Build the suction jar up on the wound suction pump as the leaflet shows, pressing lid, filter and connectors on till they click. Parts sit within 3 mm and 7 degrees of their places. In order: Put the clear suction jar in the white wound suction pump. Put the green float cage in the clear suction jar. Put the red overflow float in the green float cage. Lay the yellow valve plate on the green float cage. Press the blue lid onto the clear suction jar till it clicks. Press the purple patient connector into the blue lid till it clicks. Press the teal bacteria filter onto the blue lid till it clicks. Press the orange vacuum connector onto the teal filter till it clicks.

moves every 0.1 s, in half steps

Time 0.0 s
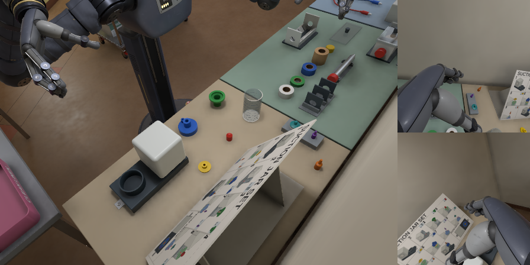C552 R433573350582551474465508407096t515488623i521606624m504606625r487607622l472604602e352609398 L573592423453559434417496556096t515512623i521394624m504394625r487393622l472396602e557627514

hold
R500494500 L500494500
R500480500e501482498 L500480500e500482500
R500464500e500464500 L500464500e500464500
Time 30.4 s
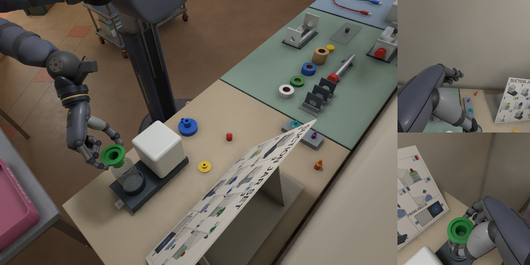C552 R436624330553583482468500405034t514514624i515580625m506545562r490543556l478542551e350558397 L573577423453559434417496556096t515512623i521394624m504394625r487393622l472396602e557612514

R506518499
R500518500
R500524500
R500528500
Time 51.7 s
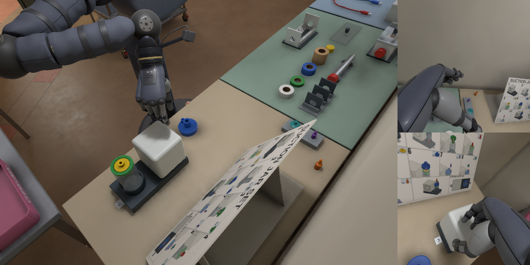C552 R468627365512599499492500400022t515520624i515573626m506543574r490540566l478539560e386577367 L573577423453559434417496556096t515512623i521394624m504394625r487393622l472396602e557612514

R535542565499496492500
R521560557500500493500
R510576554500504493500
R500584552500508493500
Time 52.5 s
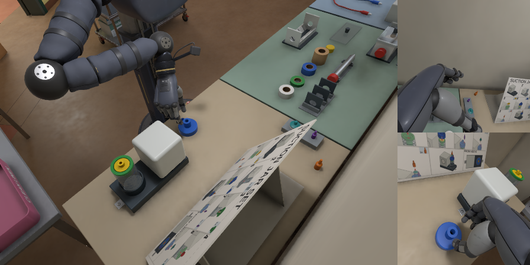C552 R471653384521598497485500401022t515520624i515573626m506543574r490540566l478539560e400594366 L573577423453559434417496556096t515512623i521394624m504394625r487393622l472396602e557613514

hold
R499502502500500500500
hold
hold
R504508498
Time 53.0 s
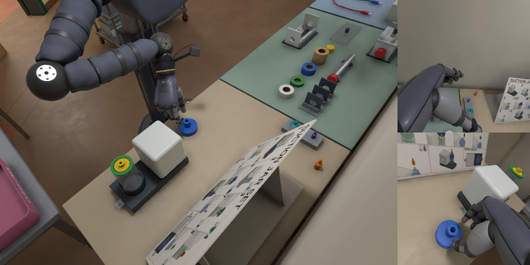C552 R471654385521598497485500401022t515520624i515573626m506543574r490540566l478539560e400595366 L573577423453559434417496556096t515512623i521394624m504394625r487393622l472396602e557613514

R507520497
R511528498
R512532497498500499500
R511528498
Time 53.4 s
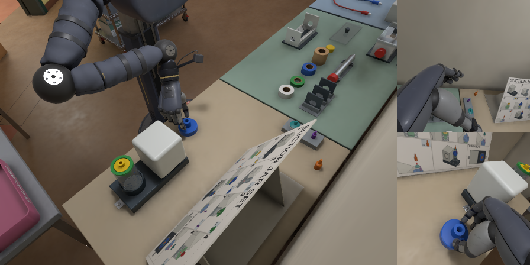C552 R473660384521598497485500401022t515520624i515573626m506543574r490540566l478539560e402598366 L573577423453559434417496556096t515512623i521394624m504394625r487393622l472396602e557613514

R507518500
R503508500
hold
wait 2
Rt500505500i500494500
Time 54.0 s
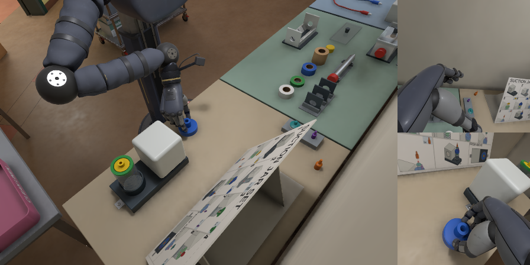C552 R474662384521598497485500401022t515520624i515573626m506543574r490540566l478539560e403599367 L573577423453559434417496556096t515512623i521394624m504394625r487393622l472396602e557613514

hold
Rt500505500i500494500
Rt500505500i500493500
Rt500504500i500494500
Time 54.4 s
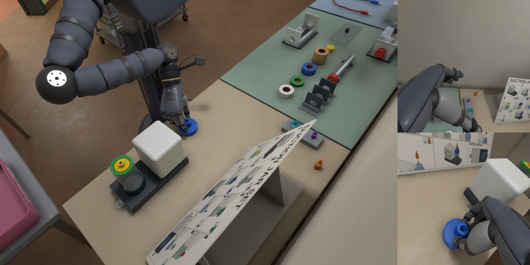C552 R474662384521598497485500401013t515526624i515566626m506543574r490540566l478539560e403599367 L573577423453559434417496556096t515512623i521394624m504394625r487393622l472396602e557613514

Rt500504500i501493500
Rt500503499i501495498
Rt500509498i501491497m500500498r500500498l501500498
Rt501514496i502487495m500500497r500500497
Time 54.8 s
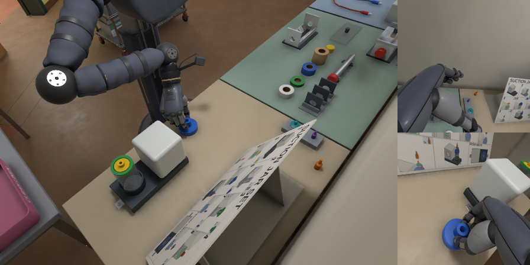C552 R474662384521598497485500401011t515527625i516562625m506543574r490540566l478539559e403599367 L573577423453559434417496556096t515512623i521394624m504394625r487393622l472396602e557613514

Rt501516496i502486496m500500497l501500497
R500494500m500500497r500500497
R500482500m500500497r500500497l501500498
R502464497500496503500i502485495m500500497r500500497l501500498
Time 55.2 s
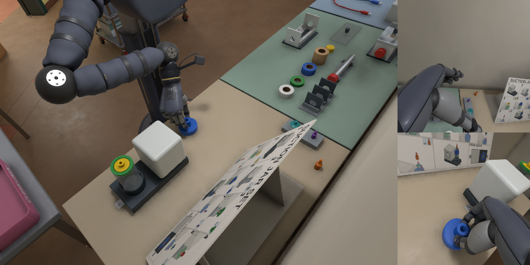C552 R474660384521598497485500401010t515528624i516562626m506544570r490540562l479539556e403599367 L573577423453559434417496556096t515512623i521394624m504394625r487393622l472396602e557613514

R507450490501488506500m500500497r500500497l500500498
R510438483500478507500e485454489
R510432475500470507500m500500497r500501497l500500498
R509430470500466507500
